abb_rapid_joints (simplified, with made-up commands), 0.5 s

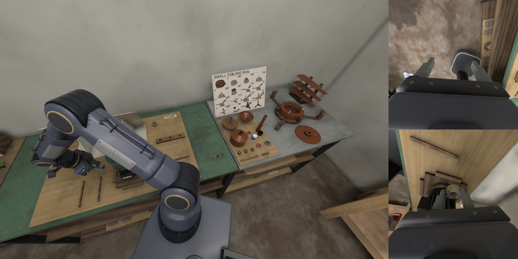R joints -6 51 -7 82 -33 64 -34, 513 -250 128, -19 -27 -95, 83 -56 0, 36. L joints -34 32 -77 86 16 73 -26, 436 400 324, -1 -1 -100, 26 -96 1, 92. Torso joints 565. Base. Head -76 52. Camera -9 -73 793, 14 -60 -78, -97 -24 0
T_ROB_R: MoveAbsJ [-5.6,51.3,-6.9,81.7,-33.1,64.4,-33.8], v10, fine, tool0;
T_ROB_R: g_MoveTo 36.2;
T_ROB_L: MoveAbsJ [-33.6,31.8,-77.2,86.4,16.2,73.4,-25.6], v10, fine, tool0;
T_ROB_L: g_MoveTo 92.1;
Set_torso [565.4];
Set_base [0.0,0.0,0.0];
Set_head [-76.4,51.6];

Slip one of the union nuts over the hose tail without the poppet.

T_ROB_R: MoveAbsJ [-6.8,34.9,-5.1,87.1,-34.8,72.8,-46.0], v300, fine, tool0;
T_ROB_R: g_MoveTo 0.3;
Set_base [0.1,0.1,0.0];
